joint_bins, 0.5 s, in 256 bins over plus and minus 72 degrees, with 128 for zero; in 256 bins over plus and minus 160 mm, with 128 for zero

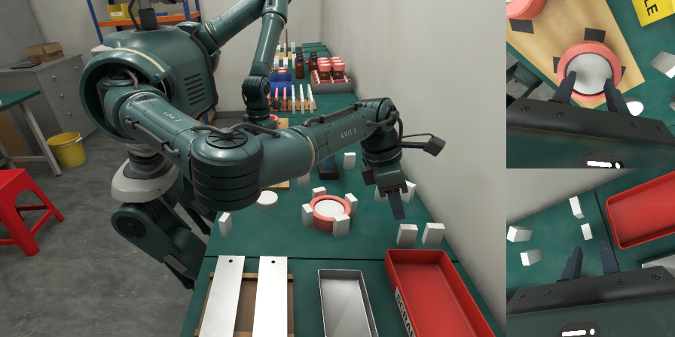R joints 84 47 -90 93 69 -75 -124, 567 -252 106, 33 -5 -94, -13 -99 1, 30. L joints 121 7 -132 132 -88 42 -28, 266 53 68, 1 -1 -100, 64 -77 1, 49. Torso joints 372. Base. Camera 351 -745 513, -12 84 -52, 99 9 -8

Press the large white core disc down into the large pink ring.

128 128 128 128 128 128 128 69 123 125 124 126 120 126 133 114 128 128 128 128
